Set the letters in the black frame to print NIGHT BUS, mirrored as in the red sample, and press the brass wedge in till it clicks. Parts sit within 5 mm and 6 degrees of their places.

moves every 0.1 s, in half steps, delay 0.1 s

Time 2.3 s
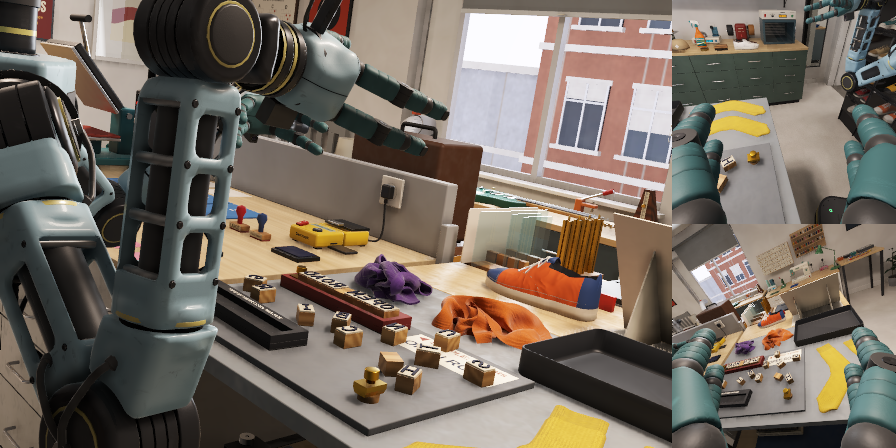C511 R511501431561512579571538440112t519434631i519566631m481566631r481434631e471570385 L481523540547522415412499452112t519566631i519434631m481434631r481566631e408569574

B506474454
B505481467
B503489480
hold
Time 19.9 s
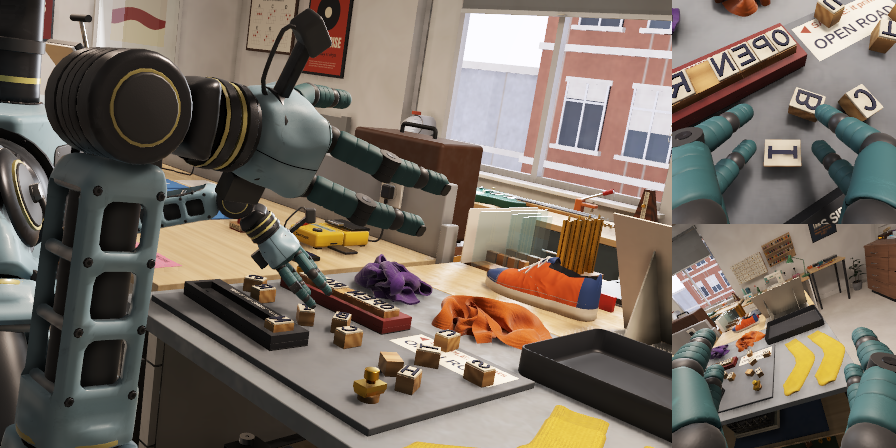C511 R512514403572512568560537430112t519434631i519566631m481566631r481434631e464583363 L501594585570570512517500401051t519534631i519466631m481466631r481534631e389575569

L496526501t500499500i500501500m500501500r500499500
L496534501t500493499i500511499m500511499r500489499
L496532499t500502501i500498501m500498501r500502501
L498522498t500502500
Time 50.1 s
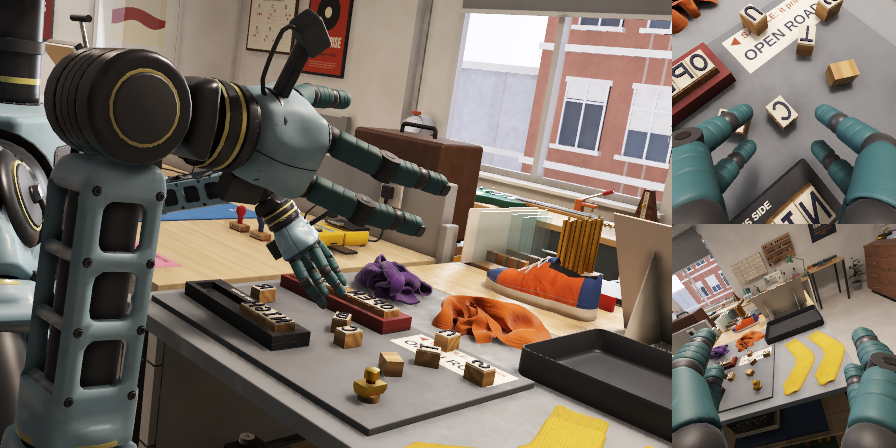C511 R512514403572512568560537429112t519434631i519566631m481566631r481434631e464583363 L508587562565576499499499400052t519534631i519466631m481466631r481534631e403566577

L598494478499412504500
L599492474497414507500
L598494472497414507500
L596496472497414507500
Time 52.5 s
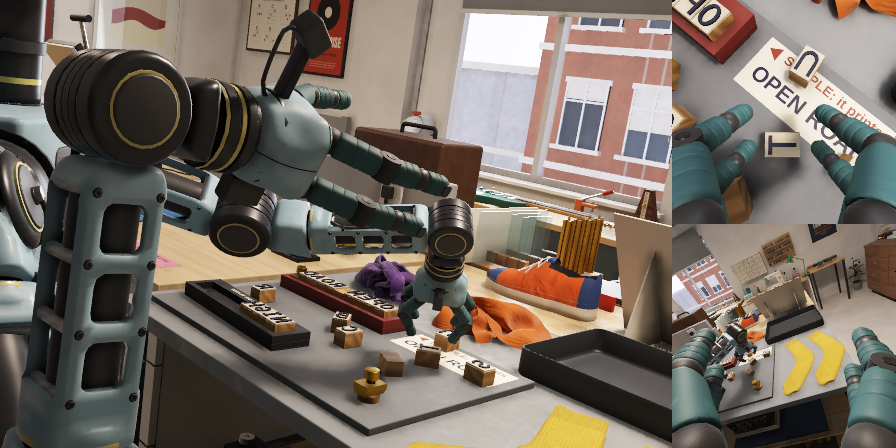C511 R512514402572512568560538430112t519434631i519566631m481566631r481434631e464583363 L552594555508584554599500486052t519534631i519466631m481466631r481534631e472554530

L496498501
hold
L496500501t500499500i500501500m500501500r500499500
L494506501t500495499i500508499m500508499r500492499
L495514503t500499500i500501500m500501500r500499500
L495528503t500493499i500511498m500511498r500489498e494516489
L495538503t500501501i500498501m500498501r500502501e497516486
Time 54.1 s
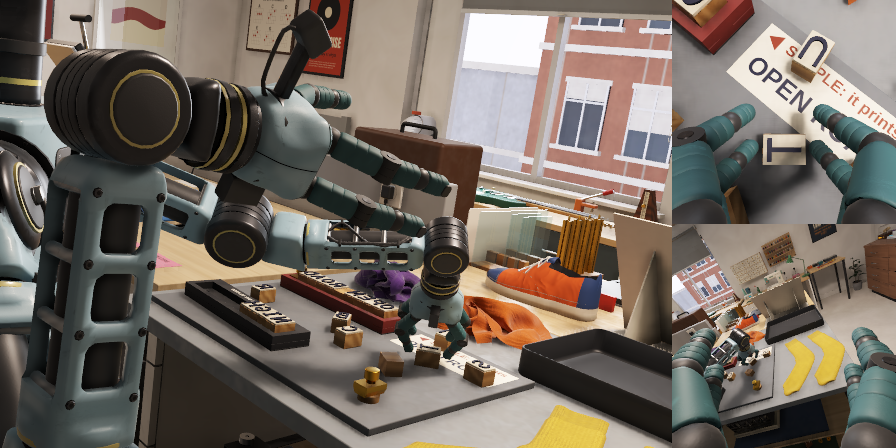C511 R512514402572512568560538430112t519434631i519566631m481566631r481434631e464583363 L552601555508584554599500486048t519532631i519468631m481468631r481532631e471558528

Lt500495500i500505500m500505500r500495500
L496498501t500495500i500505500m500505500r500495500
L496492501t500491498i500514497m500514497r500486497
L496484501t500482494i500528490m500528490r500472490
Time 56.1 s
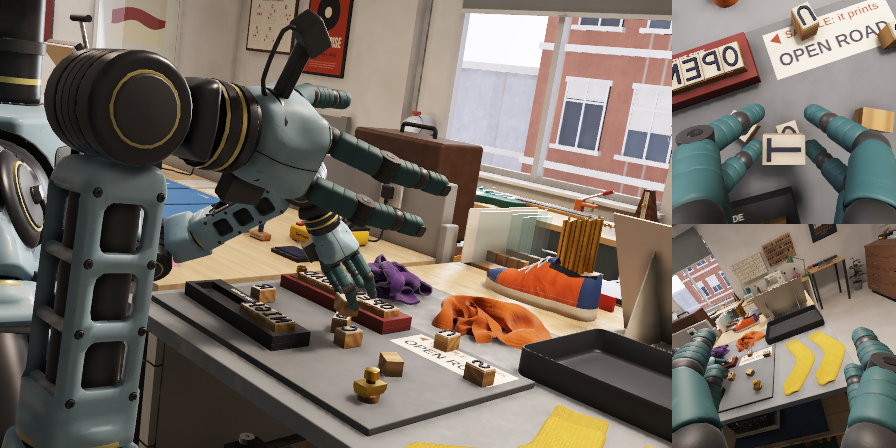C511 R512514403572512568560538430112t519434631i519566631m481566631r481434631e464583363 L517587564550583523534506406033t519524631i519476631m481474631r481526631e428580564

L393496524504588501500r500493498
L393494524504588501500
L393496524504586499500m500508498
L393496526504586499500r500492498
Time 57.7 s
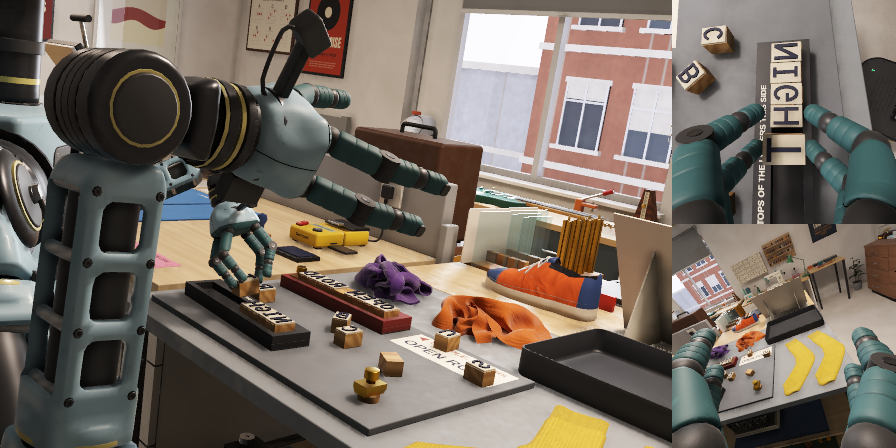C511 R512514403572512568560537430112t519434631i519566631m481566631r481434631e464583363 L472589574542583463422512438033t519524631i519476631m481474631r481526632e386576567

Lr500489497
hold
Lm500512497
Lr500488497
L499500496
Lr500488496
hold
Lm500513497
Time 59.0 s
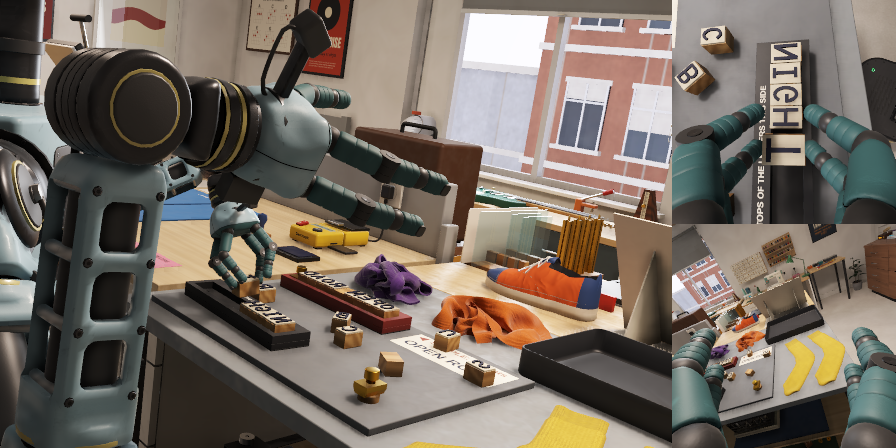C511 R512514403572512568560537430112t519434631i519566631m481566631r481434631e464583363 L472589573542583463422512438033t519524631i519476631m481474631r481525631e386576567

L502516498m500514496
L502520498m500514496r500486497
L499520496
L497520496m500514496
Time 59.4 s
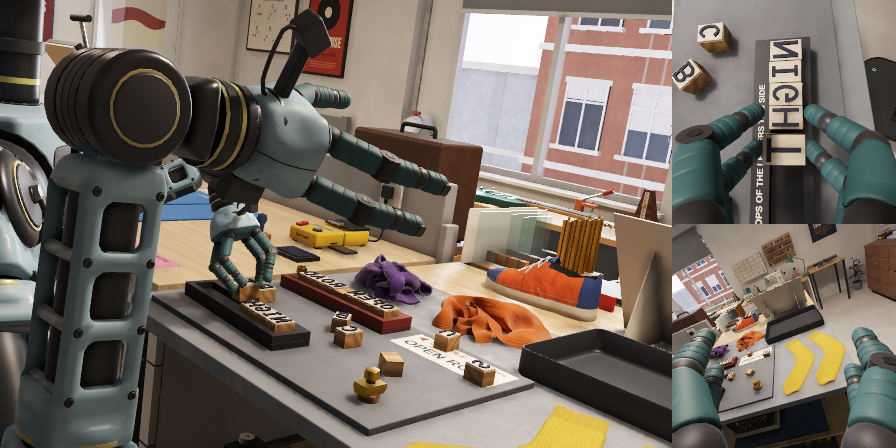C511 R512514403572512568560537430112t519434631i519566631m481566631r481434631e464583363 L473591573542583463422512438033t519524631i519476631m481475631r481526631e386576566

L495514497
L495510497m500515496r500485496
L495508497
L498510498
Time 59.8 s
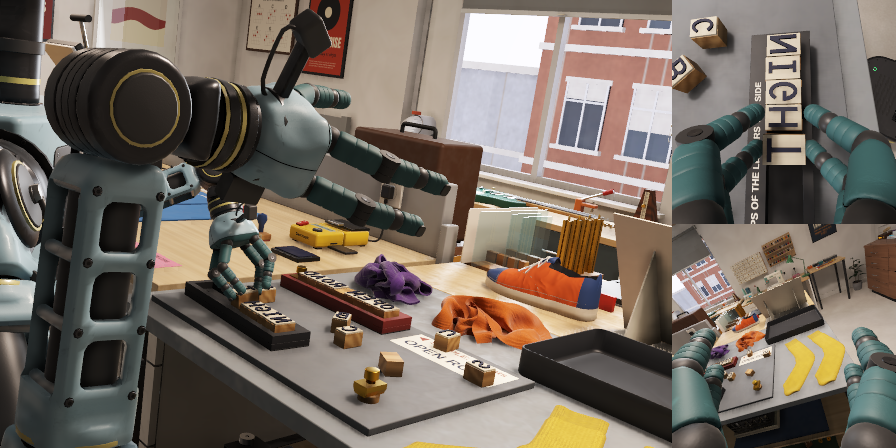C511 R512514403572512568560537430112t519434631i519566631m481566631r481434631e464583363 L473594573542583463422512438033t519524631i519476631m481475631r481526631e385577565

L502514500495500507500
L506516501490500512500r500485496
L510514500487500515500r500484496
L510510498489500515500m500516495
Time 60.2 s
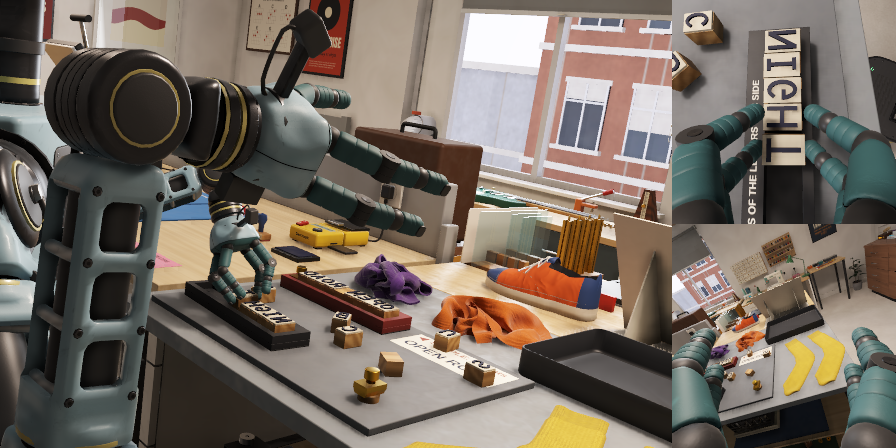C511 R512514403572512568560537430112t519434631i519566631m481566631r481434631e464583363 L473596573539583462422509438033t519524631i519476631m481474631r481525631e386577566

hold
hold
Lm500516495
Lr500483495
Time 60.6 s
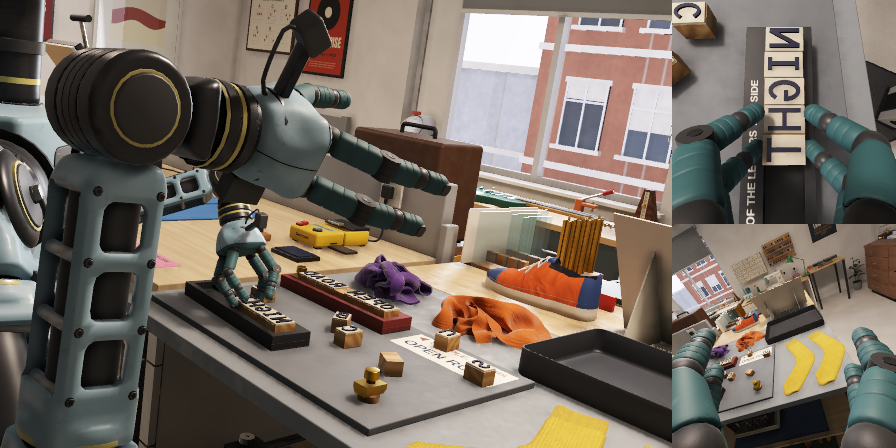C511 R512514403572512568560537430112t519434631i519566631m481566631r481434631e464583363 L474597573534584458421501438033t519524631i519476631m481475631r481526631e388575568

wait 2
Lt500510500i500490500m500506497r500493497
Lm500505497r500495497
Lt500508500m500503497r500496497
Lm500502498r500497498
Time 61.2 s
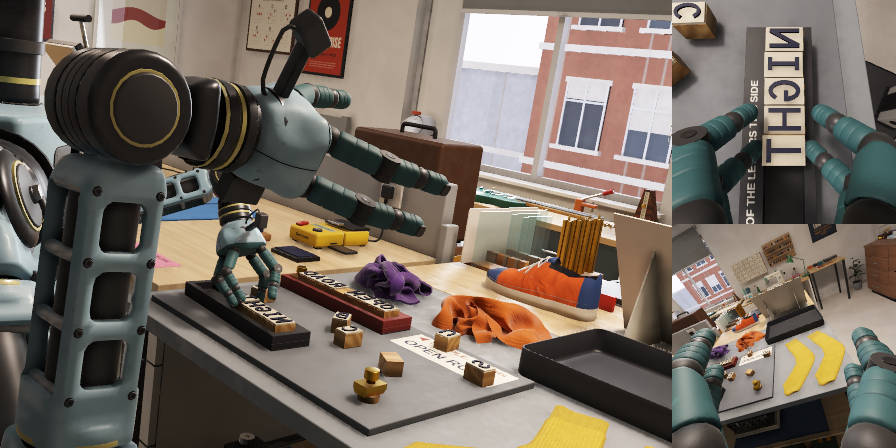C511 R512514403572512568560537430112t519434631i519566631m481566631r481434631e464583363 L474597573534584457422500438048t519532631i519469631m481474630r481526630e388575568

Lm500501499r500499499
Lm500499500r500500499
Lm500499500r500502500
Lm500498501r500503501
L500496498m500497501r500504501
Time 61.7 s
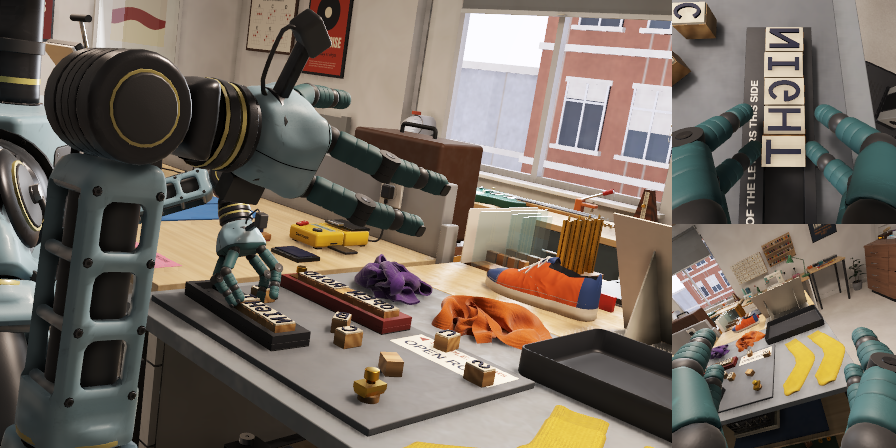C511 R512514403572512568560537430112t519434631i519566631m481566631r481434631e464583363 L474597573534584457422500438051t519534631i519466631m481472629r481527629e388575568

L500490498m500495501r500505501
L500482498m500495501r500505501
L498470498
L502462498500498500500
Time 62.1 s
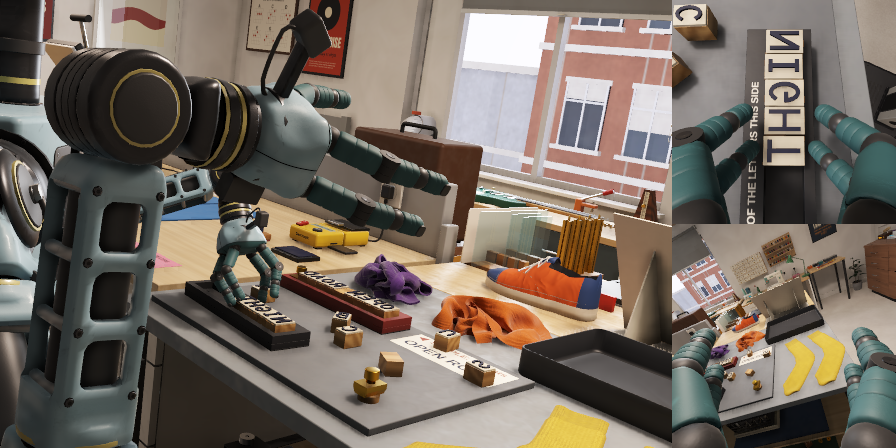C511 R512514403572512568560537430112t519434631i519566631m481566631r481434631e464583363 L474597572534584457422500438051t519534631i519466631m481469630r481531630e389575569

L507456494498494500500
L520456488498488498500
L536460478495480497500
L556468466495470495500
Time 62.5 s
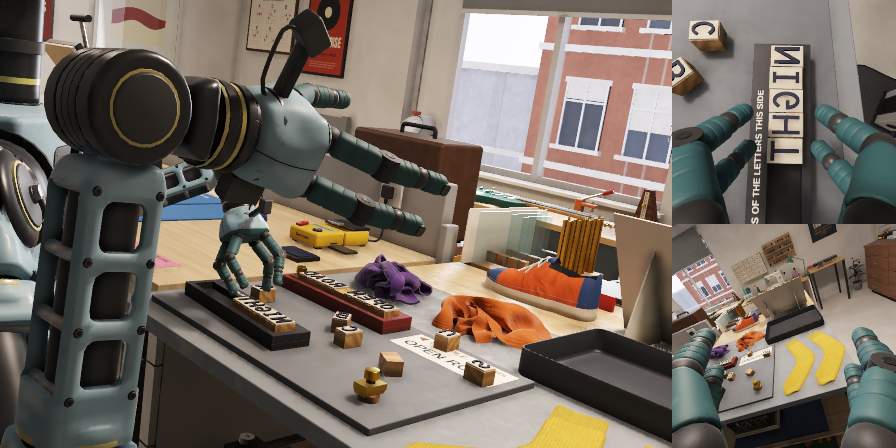C511 R512514403572512568560537430112t519434631i519566631m481566631r481434631e464583363 L476590572535584458423500436051t519534631i519466631m481467631r481534631e390573570

L577478456494460493500
L589488447494454491500
L597492444492450489500
L600496441492448489500
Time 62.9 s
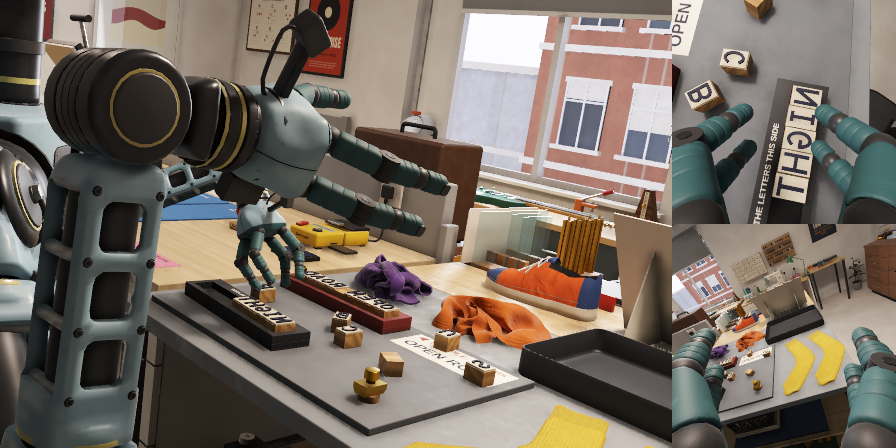C511 R512514403572512568560537430112t519434631i519566631m481566631r481434631e464583363 L487586566545582464437500422051t519534631i519466631m481466631r481534631e394572572

L600496441493446487500
L600496441495446487500
L600498441495446487500
L600500441497446486500
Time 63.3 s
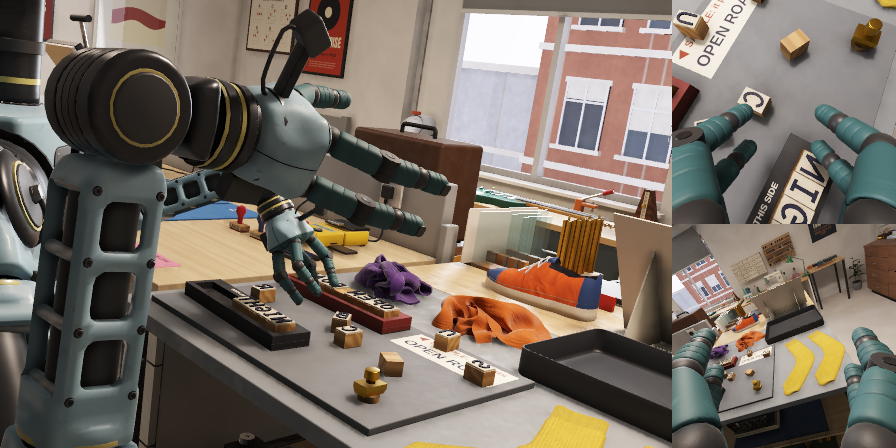C511 R512514403572512568560537430112t519434631i519566631m481566631r481434631e464583363 L502586558556579474459500409051t519534631i519466631m481466631r481534631e402573573

L600502439497446486500
L600504439499446484500
L599510437499446484500
L594518440501450485500
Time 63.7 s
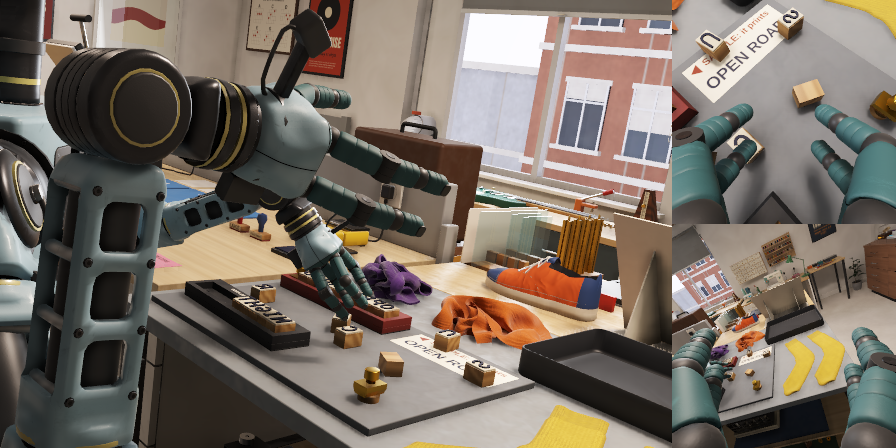C511 R512514403572512568560537429112t519434631i519566631m481566631r481434631e464583363 L518586550566575492488500401052t519534631i519466631m481466631r481534631e416577569

L581524445502456487500
L563528457502466491500
L543526469501476494500
L525520481501486494500
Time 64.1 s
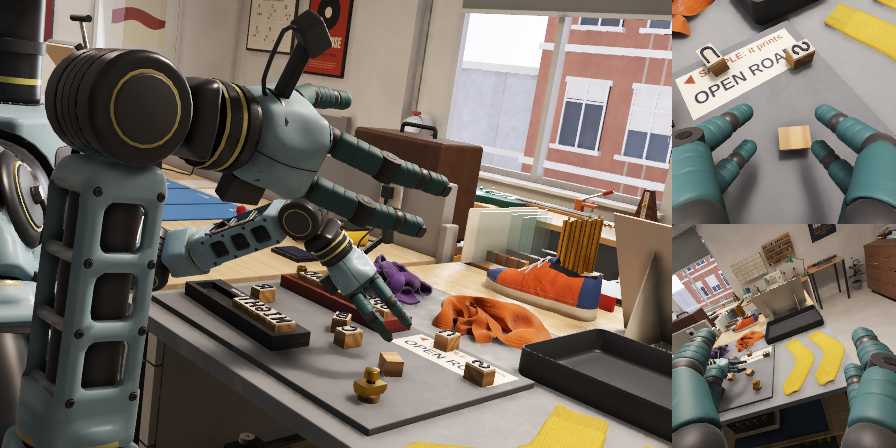C511 R512514402572512568560538430112t519434631i519566631m481566631r481434631e464583363 L534590540570570512517500401052t519534631i519466631m481466631r481534631e430583559

L510514490501492496500
hold
L500502500
hold
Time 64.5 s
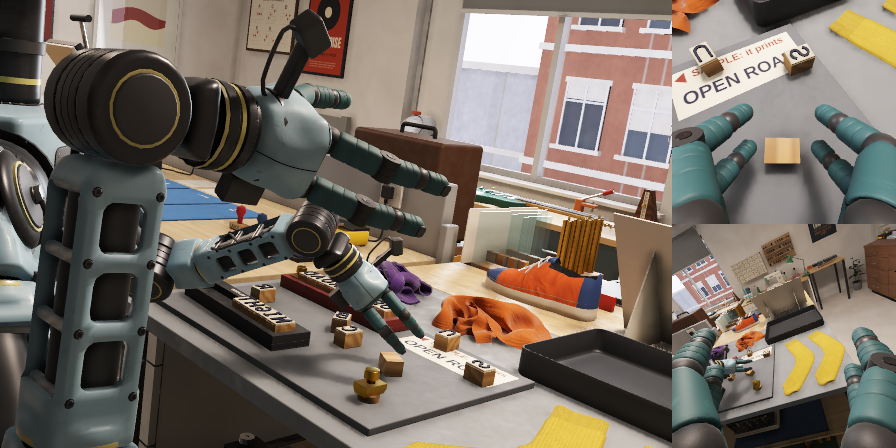C511 R512514402572512568560538430112t519434631i519566631m481566631r481434631e464583363 L538593538571569517523500403052t519534631i519466631m481466631r481534631e433585555

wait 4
L498500502
hold
hold
hold
L496490499500504500500
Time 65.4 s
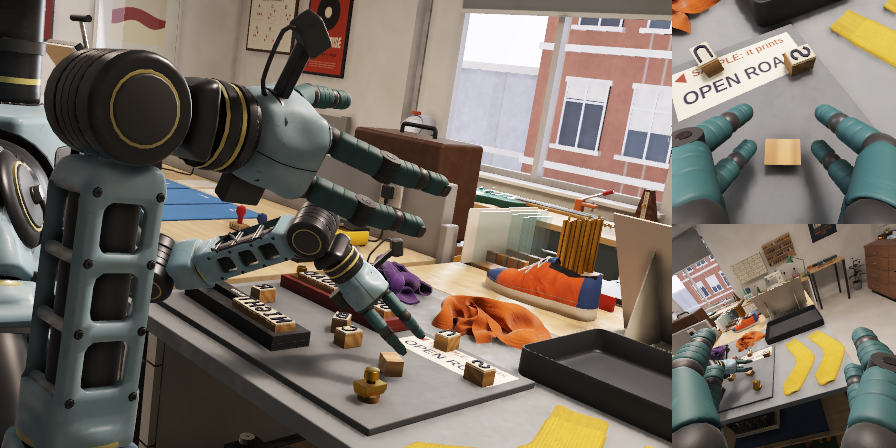C511 R512514402572512568560538430112t519434631i519566631m481566631r481434631e464583363 L538593538571568517523500403052t519534631i519466631m481466631r481534631e433585555

L495480495500508500500
L493470487500514500500
L492466479500522500500
L490466469500532500500
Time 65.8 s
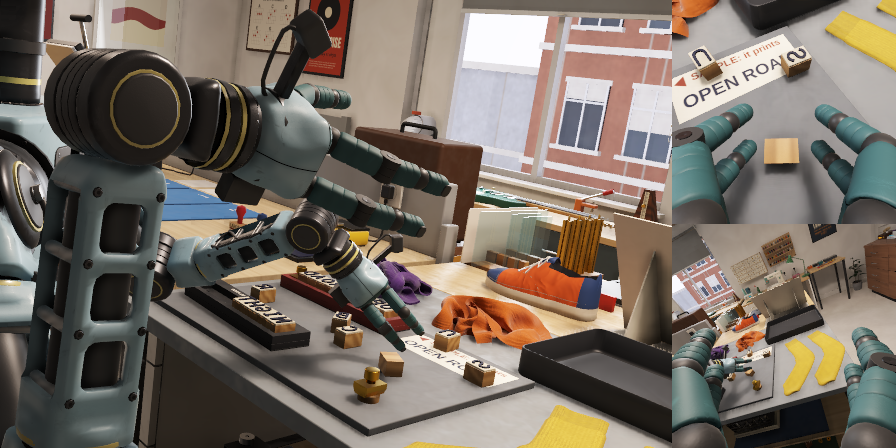C511 R512514402572512568560538430112t519434631i519566631m481566631r481434631e464583363 L538591537571568514520500402052t519534631i519466631m481466631r481534631e433585556

L486470460500542500500
L485478456498548502500
L482486453498550502500
L482492453498550502500
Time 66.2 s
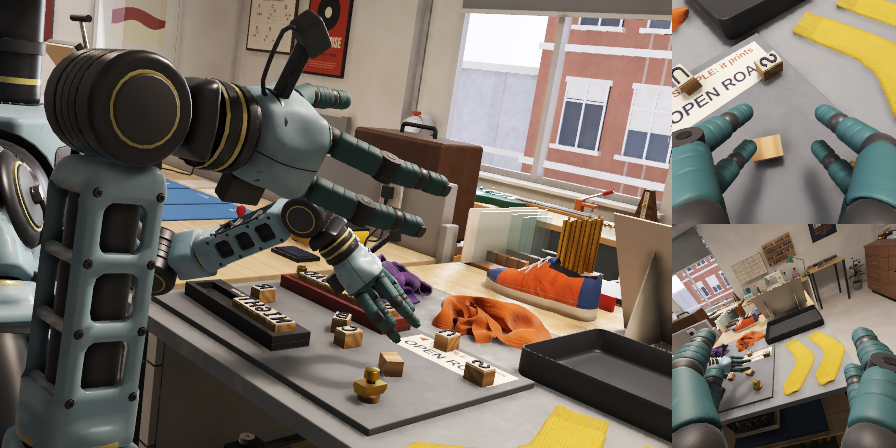C511 R512514402572512568560538430112t519434631i519566631m481566631r481434631e464583363 L536586532573569502503500400052t519534631i519466631m481466631r481534631e433583558

L482496453500550500500e493488518
L483498455500550500500
L485498454500550500500
L485502454498550500500
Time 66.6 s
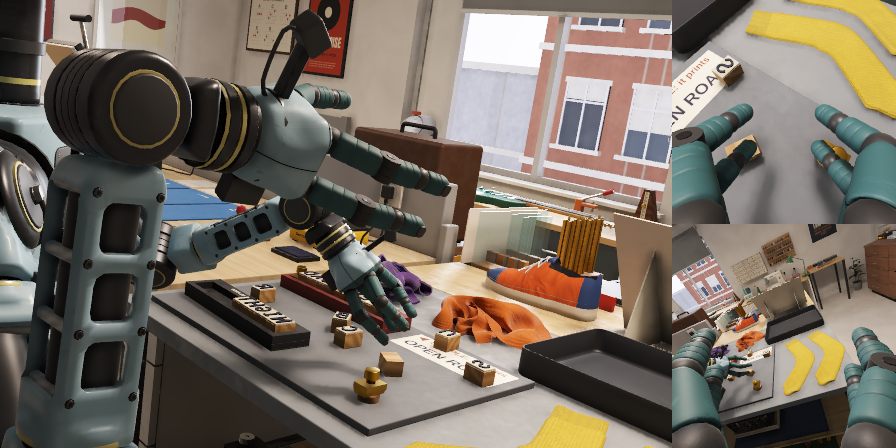C511 R512514402572512568560538430112t519434631i519566631m481566631r481434631e464583363 L533585523569569480472500404052t519534631i519466631m481466631r481534631e432581561

L484504452498550500500
L482510453500550500500
L483518455500550500500
L483526458500544500500
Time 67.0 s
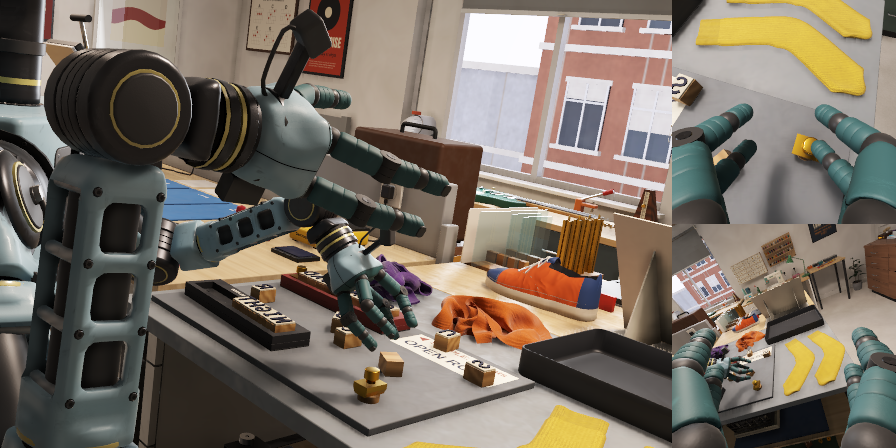C511 R512514403572512568560538430112t519434631i519566631m481566631r481434631e464583363 L531586515561570462447500415052t519534631i519466631m481466631r481534631e433580561

L487530466500538500500
L489530476500528500500
L493526483500518500500
hold
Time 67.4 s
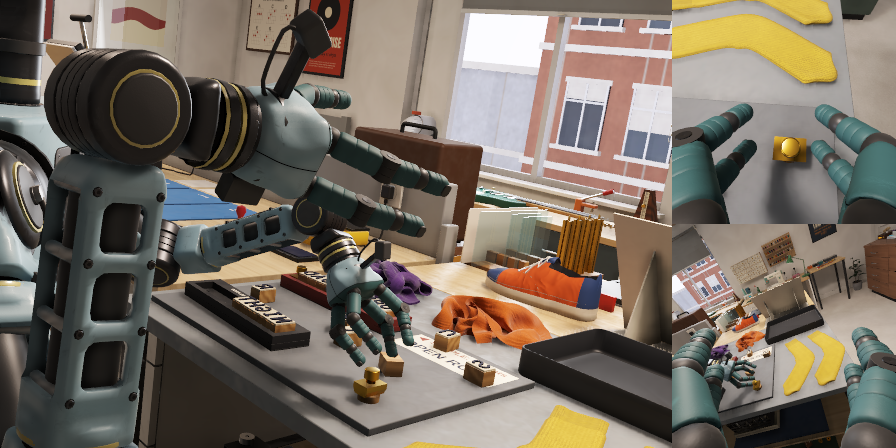C511 R512514402572512568560538430112t519434631i519566631m481566631r481434631e464583363 L529591509551570449429500429052t519534631i519466631m481466631r481534631e433581560

hold
L498502498
hold
hold
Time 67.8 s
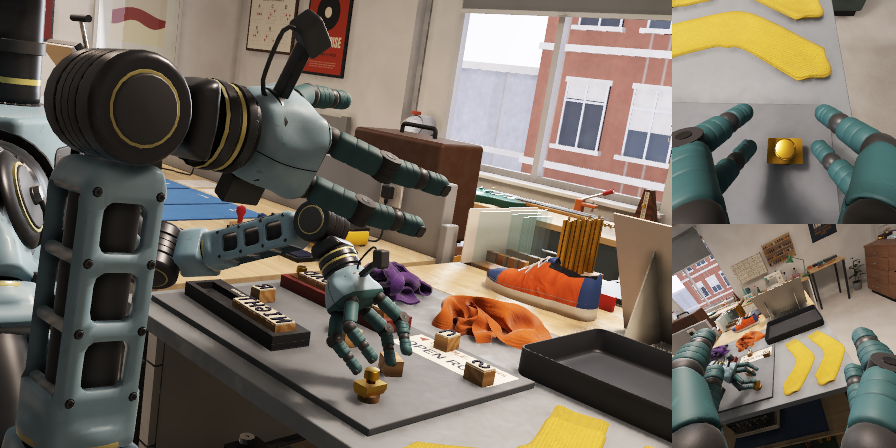C511 R512514402572512568560538430112t519434631i519566631m481566631r481434631e464583363 L528593508549570447426500432052t519534631i519466631m481466631r481534631e433581560

hold
L498506498500502500500t500497500i500504500m500504500r500496500
L498516498t500492499i500513498m500512498r500487498
L496530499t500496499i500506499m500506499r500494499
L496540499500502500500t500501500i500499500m500499500r500501500
L496536501r500506501
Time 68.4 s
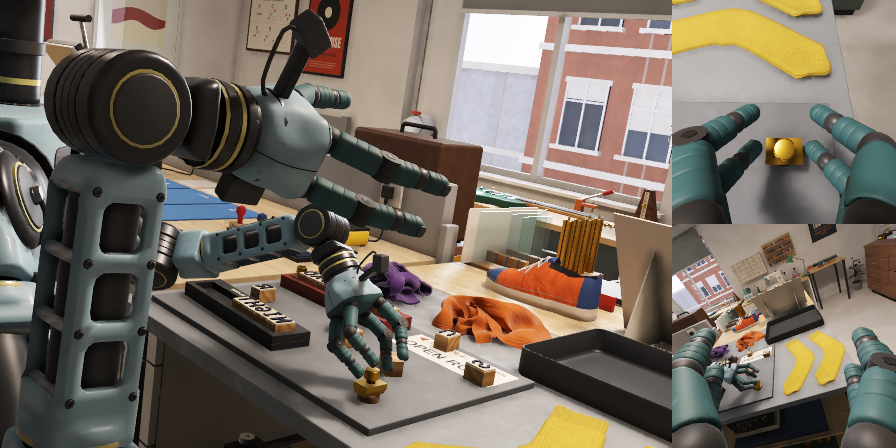C511 R512514402572512568560538430112t519434631i519566631m481566631r481434631e464583363 L528595507548570447426500433039t519528630i519474630m481474630r481526630e433582559

L498526500m500495501
L498514500
hold
hold
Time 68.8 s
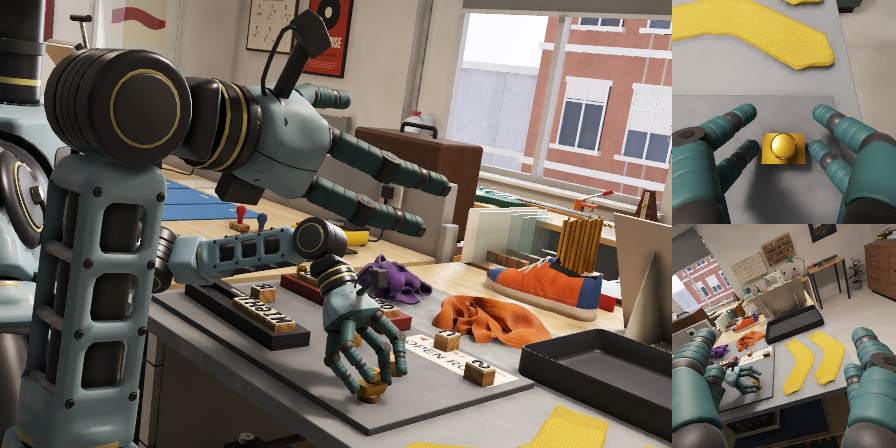C511 R512514403572512568560538430112t519434631i519566631m481566631r481434631e464583363 L528600507548570447425500433047t519532631i519469631m481469631r481531631e432583559

hold
L498500500t500495500i500505500m500505500r500495500
hold
Lr500495500
L498498500t500499500i500501500m500501500r500499500
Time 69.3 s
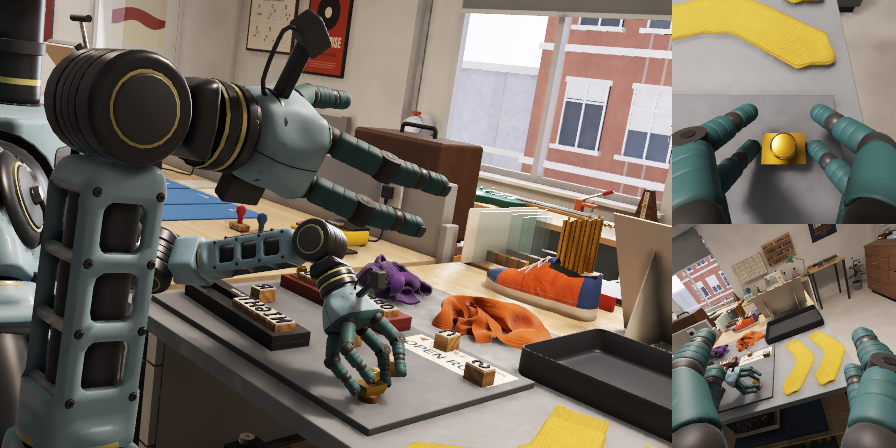C511 R512514402572512568560538430112t519434631i519566631m481566631r481434631e464583363 L528600507548570447425500433041t519529631i519471631m481471631r481529631e431583559

L498492500t500491498i500514496m500515496r500485496
L498482500t500480494i500530489m500530489r500470489
L498468500t500472489i500540479m500541479r500459479
L496454503t500505502i500493503m500501501r500499501
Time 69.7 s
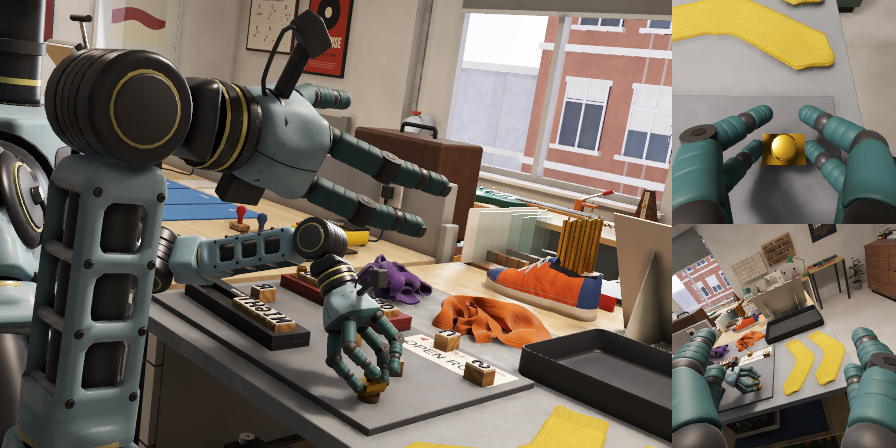C511 R512514403572512568560538430112t519434631i519566631m481566631r481434631e464583363 L528600507548570447425500433021t519520629i519483629m481475631r481525631e432583559

L491444508
L485440515
L471444530
L459454547502502500500m500502499r500498499
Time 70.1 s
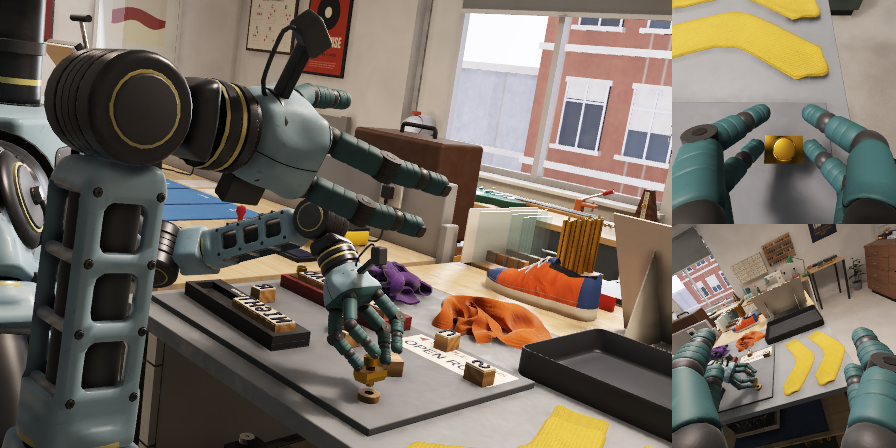C511 R512514402572512568560538430112t519434631i519566631m481566631r481434631e464583363 L527591509548570447425500433028t519524631i519479631m481474632r481526632e433581560

L441468569502502498500
L426480586504504497500
L416490599504504497500
L410496602504504497500
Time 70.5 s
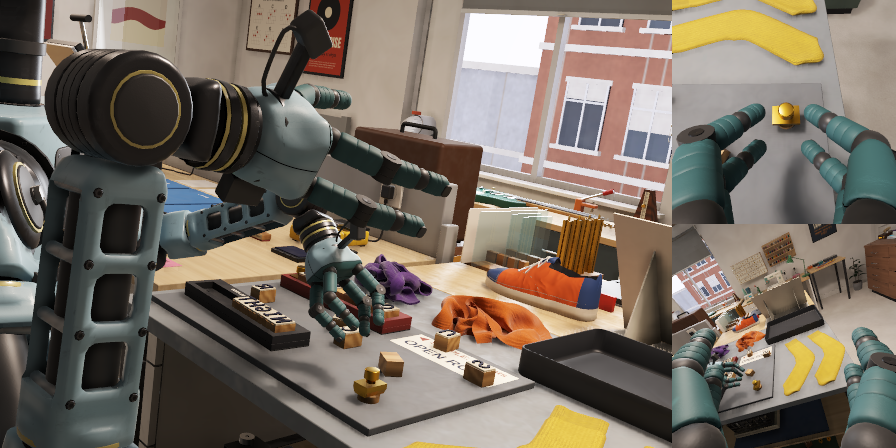C511 R512514402572512568560538430112t519434631i519566631m481566631r481434631e464583363 L518586520548570447425502434032t519524631i519476631m481476631r481524631e425578567

L411498604504504497500
L411498604504502497500
L410498602504504497500
L410500602505504497500
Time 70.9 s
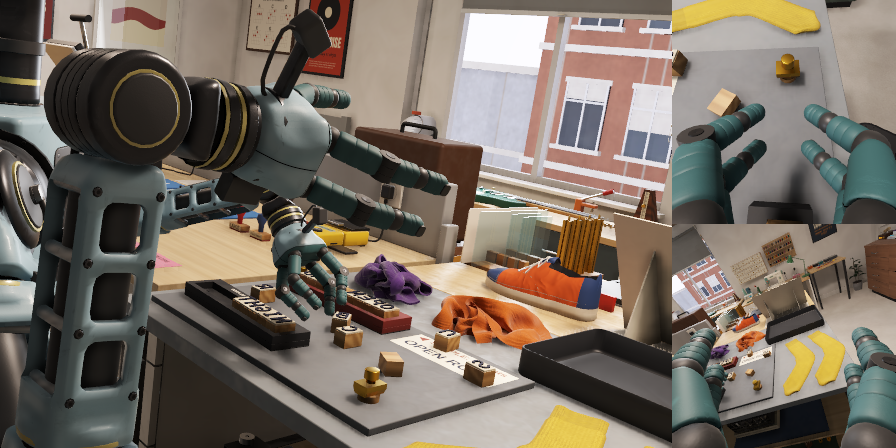C511 R512514403572512568560538430112t519434631i519566631m481566631r481434631e464583363 L504585537549569448424504435032t519525631i519476631m481476631r481524631e407572574

L410500602505504497500
L411500604505502497500
L409500606504502497500
L409502606504502497500
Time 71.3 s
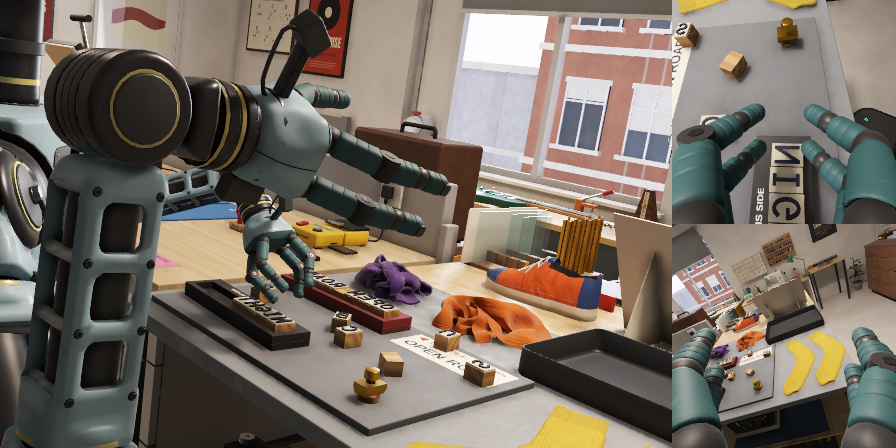C511 R512514403572512568560538430112t519434631i519566631m481566631r481434631e464583363 L490585553550569448423508436032t519525631i519476631m481476631r481524631e392572572

L409504606504502497500
L411504604504502497500
L421506592504502497500
L432508577504502499500
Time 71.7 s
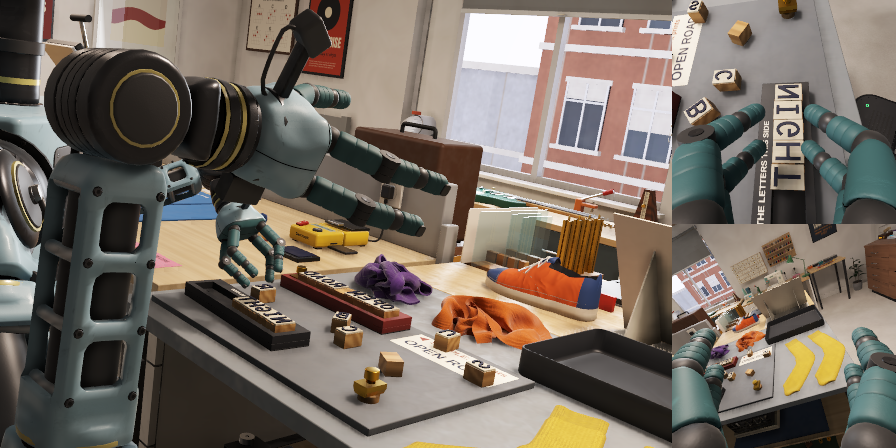C511 R512514403572512568560538430112t519434631i519566631m481566631r481434631e464583363 L476585570551569449423511437032t519525631i519476631m481476631r481524631e385575567

L450512557
L465514538
L480514520
L490512510
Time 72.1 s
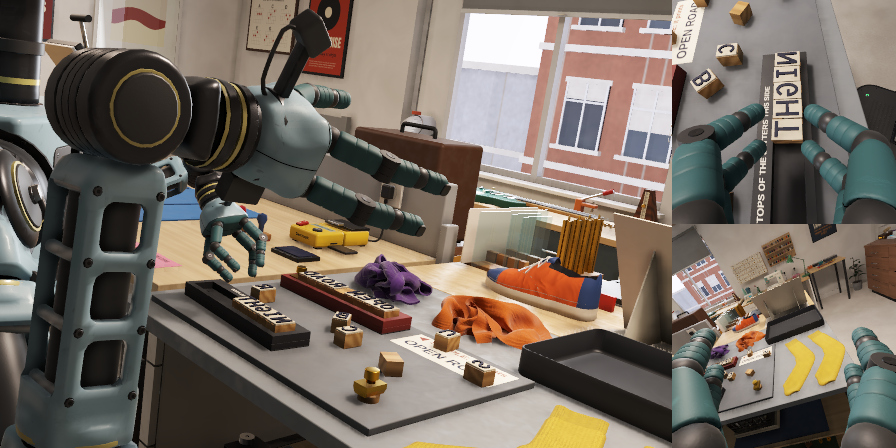C511 R512514403572512568560537430112t519434631i519566631m481566631r481434631e464583363 L468587579551569449422512438032t519525631i519476631m481476631r481524631e382575566

L495508503
hold
hold
hold
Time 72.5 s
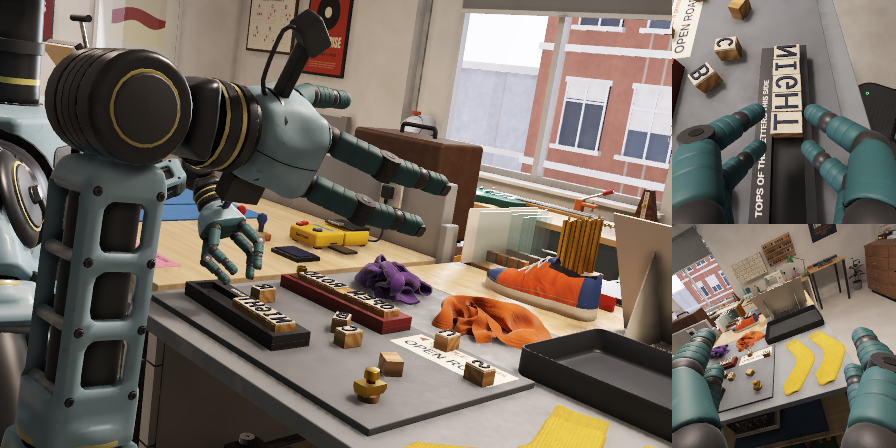C511 R512514403572512568560537430112t519434631i519566631m481566631r481434631e464583363 L468588580551570449422512438032t519525631i519476631m481476631r481524631e382575565

hold
hold
hold
L497498496
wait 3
L507496494500498500500t500506500i500494500m500494500r500506500
L516492489500494500500t500510500i500490500m500490500r500510500
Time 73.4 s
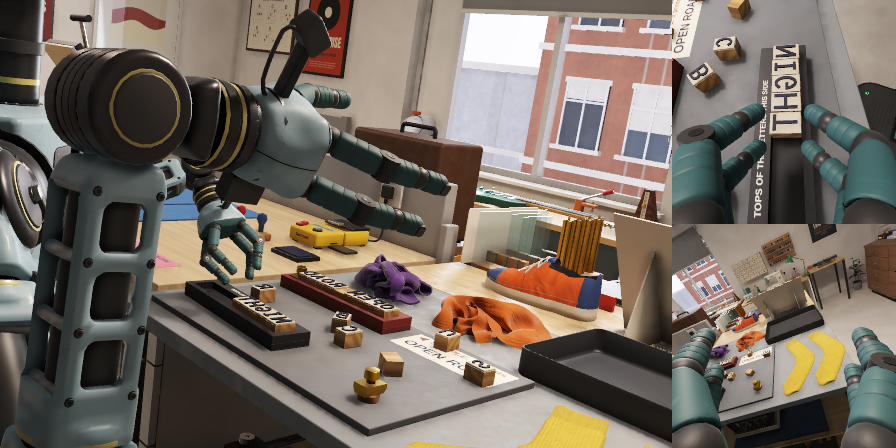C511 R512514403572512568560537430112t519434631i519566631m481566631r481434631e464583363 L467588580551570449422511438032t519525631i519476631m481476631r481524631e381575565

L534488477500486500500
L550484465498476500500t500505500
L574484452496464501500
L592486441496456501500
